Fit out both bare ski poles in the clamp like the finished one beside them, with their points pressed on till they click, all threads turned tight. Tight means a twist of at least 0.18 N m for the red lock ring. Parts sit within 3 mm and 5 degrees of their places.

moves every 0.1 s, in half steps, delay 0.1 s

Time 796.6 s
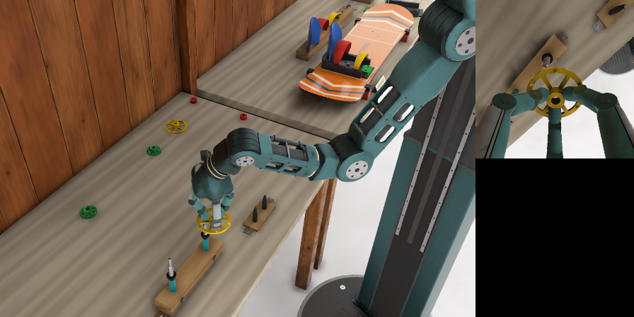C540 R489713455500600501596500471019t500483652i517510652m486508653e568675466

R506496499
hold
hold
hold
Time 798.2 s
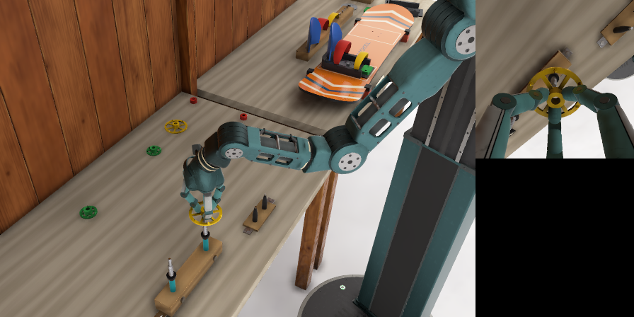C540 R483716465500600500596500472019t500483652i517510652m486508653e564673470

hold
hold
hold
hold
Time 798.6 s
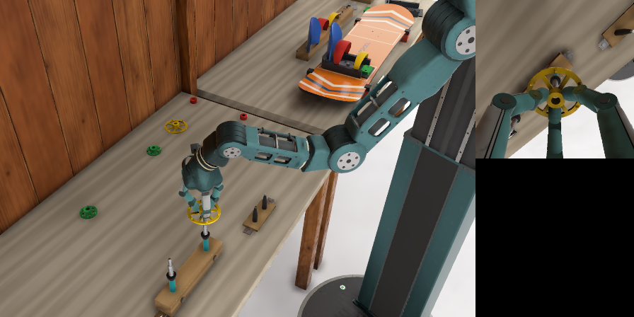C540 R483716465500600500596500472019t500483652i517510652m486508653e563673470

R500500500498500499500
R499500497
hold
Ri488493493m511493494
hold
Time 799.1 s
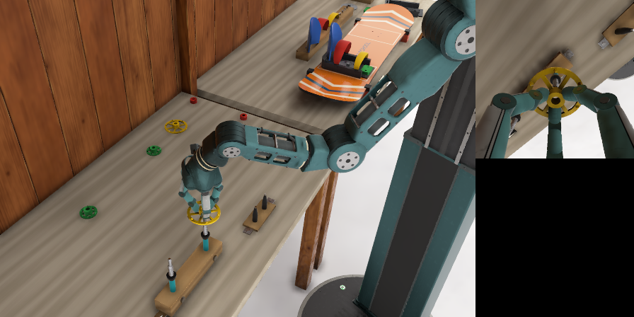C540 R483716465500600500596500472019t500483652i517510652m486508653e563672470

hold
R502504494
R503512488
R504528491
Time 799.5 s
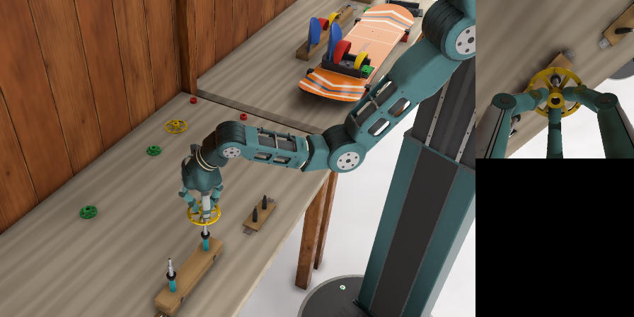C540 R483717465500600500596500472019t500483652i517510652m486508653e563672470

R502540497
R501542498
R500536500
R500522500
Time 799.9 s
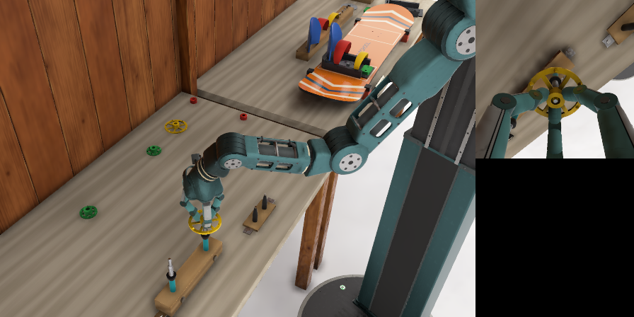C540 R483724463501600500596499472019t500483652i517510652m486508653e565673470

R500508500
hold
hold
R500514500
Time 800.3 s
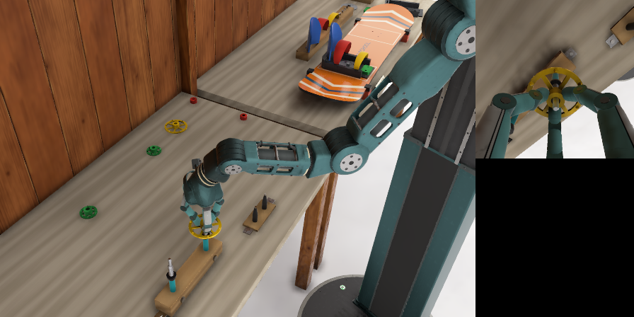C540 R483727463500600500596500472019t500483652i517510652m486508653e565673470

R500526500
R500530500
R500524500
R500518500
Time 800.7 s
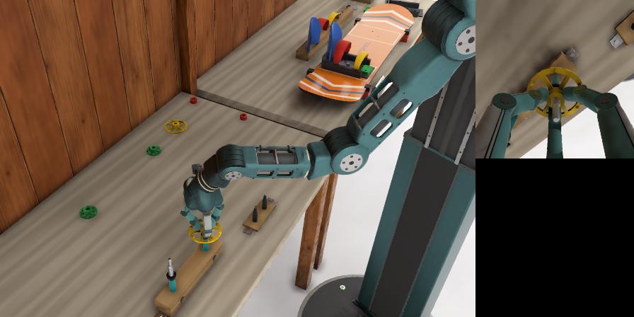C540 R483732463500600500596499472019t500483652i517510652m486508653e565673470

R500512500
hold
hold
R500500500t500507497i490495495m509494496
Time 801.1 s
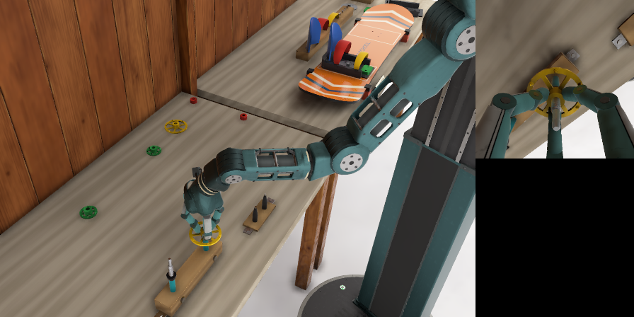C540 R483734463500600500596500472019t500483652i517510652m486508653e565673470

R500498500t500502499i497498499m503498499
R500496500t500499500i501500500m499500500
R500492500i501501500m499501500
R500484500t500498500i501501500m498501500
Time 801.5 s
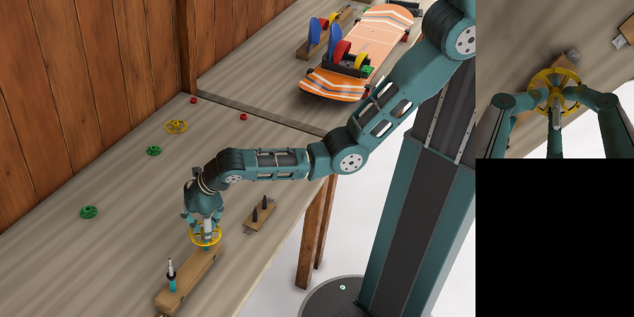C540 R483733463500600500596500472021t500482653i518510652m485509653e565673470

R500474500t500498500i502501500m498501500
R500460500500498500500t500494500i505503500m494503500
R501448498500496500500t500489500i510506500m490506499
R505444489500492500500i508504500
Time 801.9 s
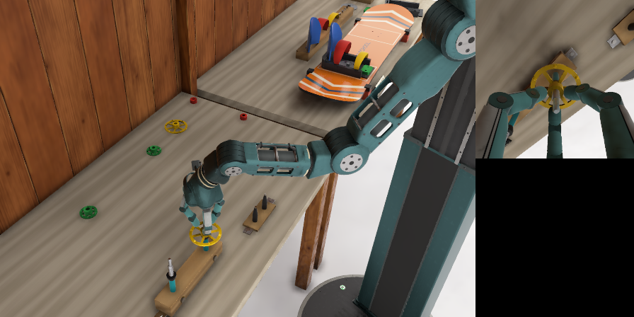C540 R483727463500600500596500473029t500478653i521512652m481511653e565674470

R510446473500490500500i504502501
R517450446500486500500
R524456420500484500500
R532462401501482498500
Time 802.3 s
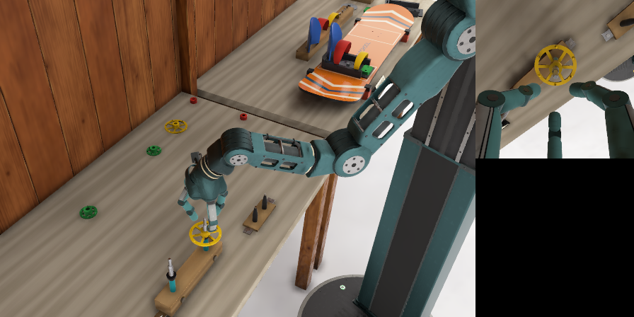C540 R486715455500600500598500481045t500470653i527516653m474515652e565674468

R538464388501482498500
R541464383500480500500
R544464380498478499500
R545466378498476499500
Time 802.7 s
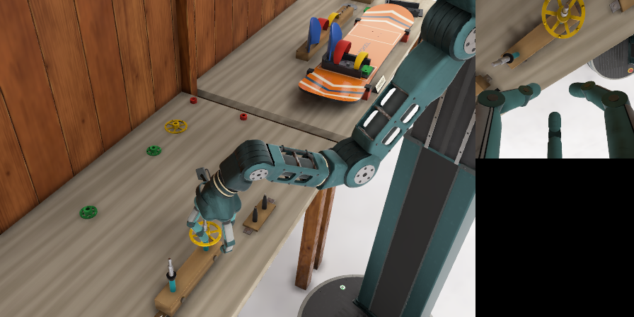C540 R494708432500600500600500495045t500470653i527515653m474515652e568673459

R546470377498476499500
R544472376500476500500
R543474377500478500500
R541476376498478499500
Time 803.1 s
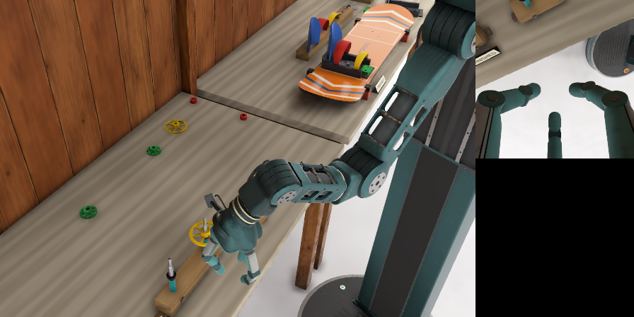C540 R504701405500600501599500513045t500470653i527515653m474515652e569670447

R544480376498476499500
R543482377500476500500
R541486383500478500500
R538488393498480499500
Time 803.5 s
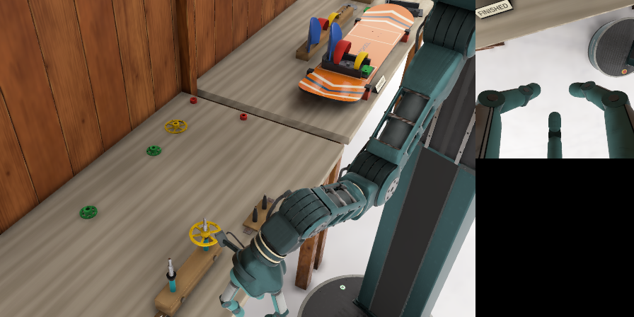C540 R513697379500600501596500530045t500470653i527515653m473515652e570662433

R533490407498482499500
R525494430497486501500
R517496453497492501500
R508498477
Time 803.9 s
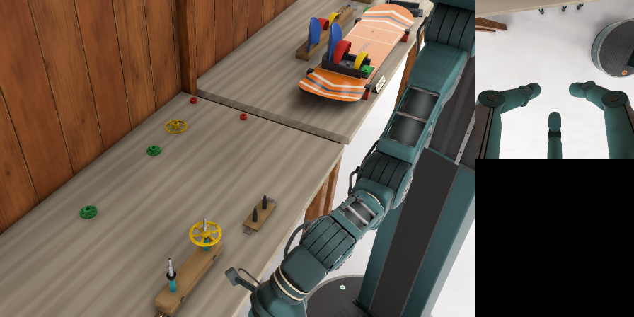C540 R520696361500600500591500541045t500470653i527515653m473515652e572653422

hold
R499500502500498500500
R499500502
R500500500500500500500
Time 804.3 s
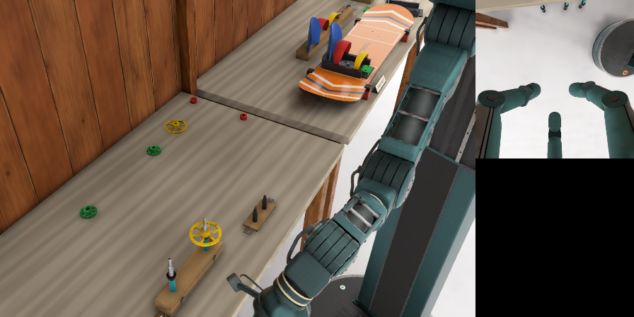C540 R520695359500600500591500542045t500470653i527515653m473515652e572651420

hold
R500500500
B501500497
B502500491
B504500484
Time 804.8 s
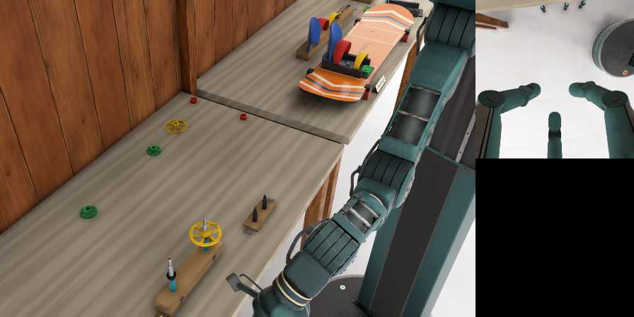C540 R520695359500600500591500541045t500470653i527515653m473515652e572651420

B506500477
R497502501 B508500470
R496502502 B510500464
B511500458
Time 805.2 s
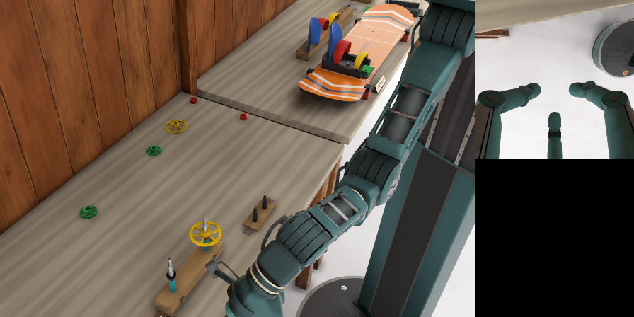C540 R508695366500600500594500534045t500470653i527515653m473515652e566651422

B513499452
B514499446
B515499442
B517499438
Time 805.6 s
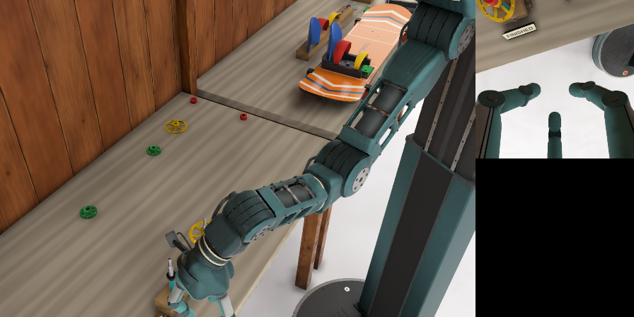C540 R486695381500600500598500520045t500470653i527515653m473515652e552651428

R499500502 B518499433
B519499428
B520499425
B521498421
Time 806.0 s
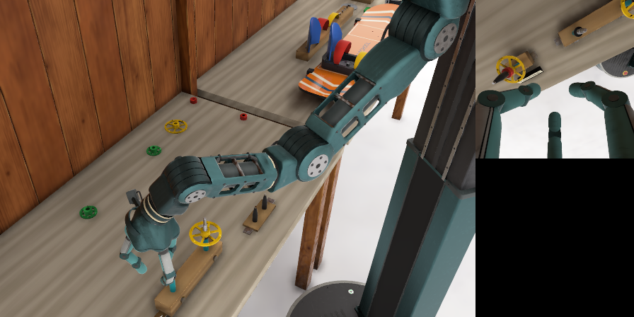C540 R461695407500600500600500501045t500470653i527515653m473515652e536651439

R499500502 B522498418
B522498416
B523498416
B523498413
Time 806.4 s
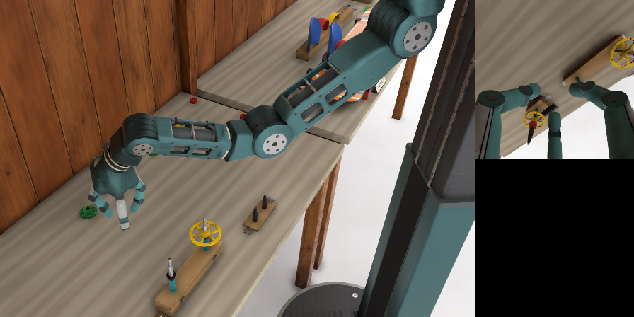C540 R437695444500600500597500476045t500470653i527515653m473515652e518651457

B523498414
R501498503 B523498413
B524498414
B523498414
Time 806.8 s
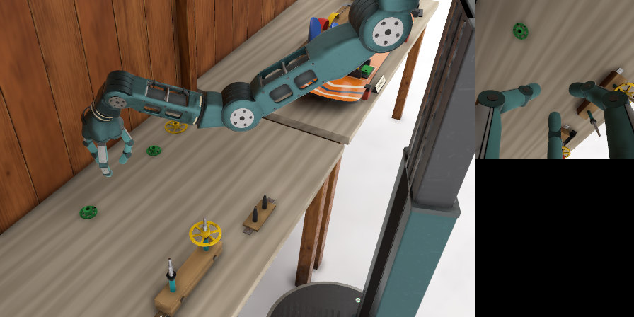C540 R423695489500600500588500452045t500470653i527515653m473515652e505651481

B523498415
B522498418
B522498421
R501500498 B520498424
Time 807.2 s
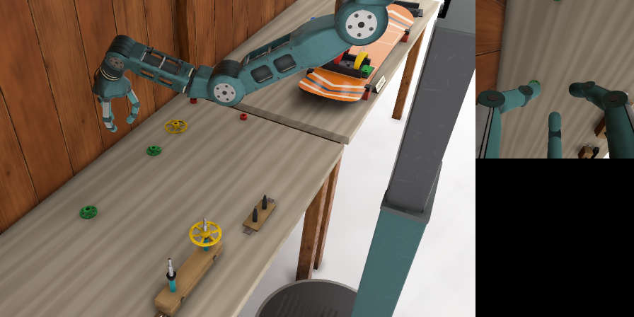C540 R421695534500600500573500432045t500469653i527515653m473515652e498651506

B520498427
B519498431
B518498435
B516498440
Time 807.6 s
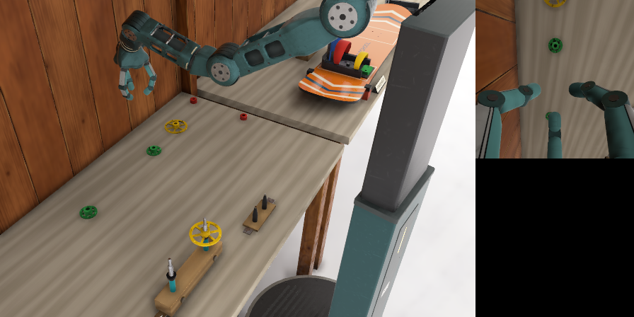C540 R428695573500600500557500418045t500470653i527515653m473515652e497651529

B515499444
B513499450
B512499454
R499498497 B511499460
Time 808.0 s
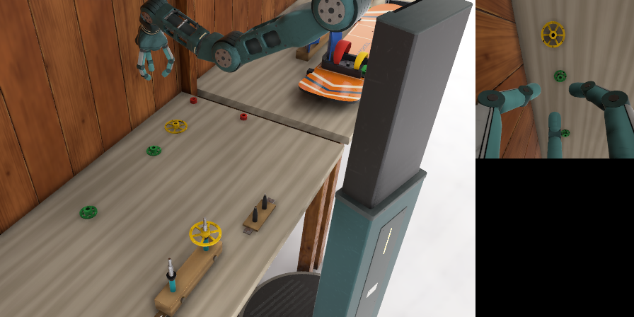C540 R439695600500600500543500410045t500470653i527515653m473515652e500651547

B509499466
B507499472
B505499478
B504499484
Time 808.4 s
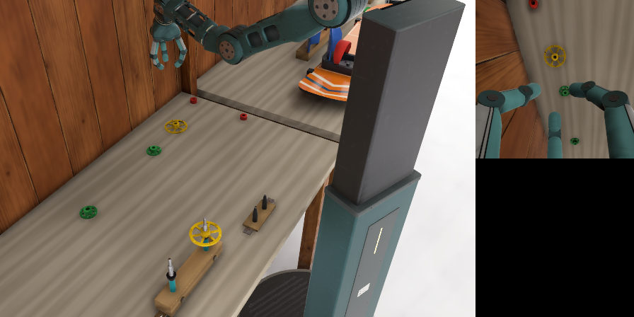C540 R447695615500600500534500406045t500470653i527515653m473515652e503651557

R498500496 B502499491
R498500496
hold
hold
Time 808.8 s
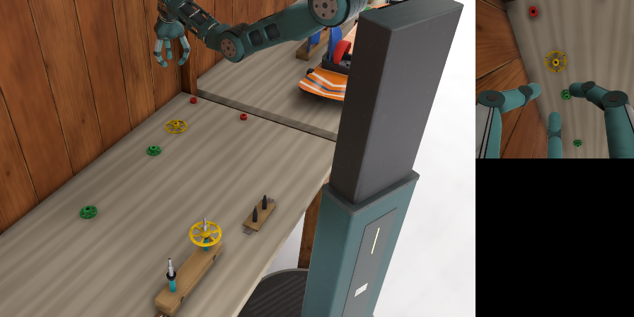C540 R449695618500600500532500405045t500470653i527515653m473515652e504651560

hold
R502500501
hold
hold
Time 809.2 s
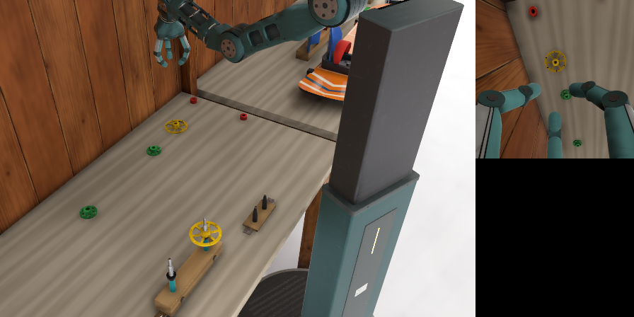C540 R449695618500600500532500405045t500470653i527515653m473515652e504651560

hold
B500500500
R500504500
R500514500e500514500
R500526500e500528500
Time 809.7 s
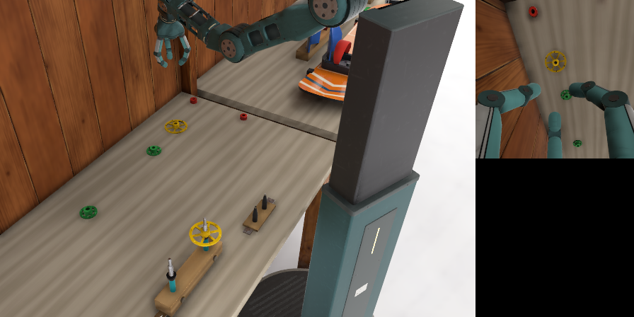C540 R449696618500600500532500405045t500470653i527515653m473515652e504651560

R500536500e500540500
R500544500e500544500
R500554500e501546498
R500552500e501544498
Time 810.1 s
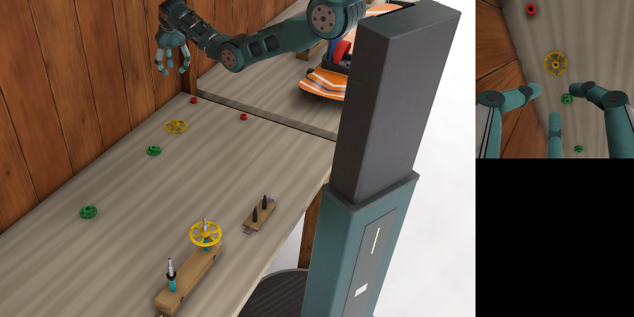C540 R449705618500600500532500405045t500470653i527515653m473515652e504659560

R500544500e500542500
R500540500e500542500
R500542500e500542500
R500540500e500542500
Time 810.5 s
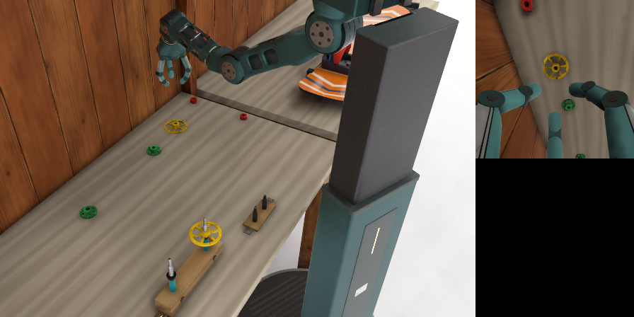C540 R449714618500600500532500405045t500470653i527515653m473515652e504668560

R500542500e500542500
R500542500e500542500
R500540500e500542500
R500540500e500542500
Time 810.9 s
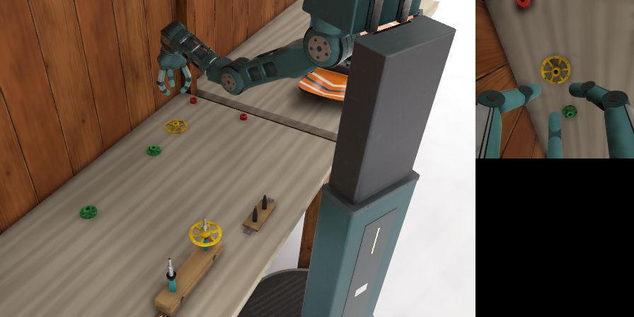C540 R449724618500600500532500405045t500470653i527515653m473515652e504677560

R500540500e500542500
R500540500e500542500
R500542500e500542500
R500542500e500542500
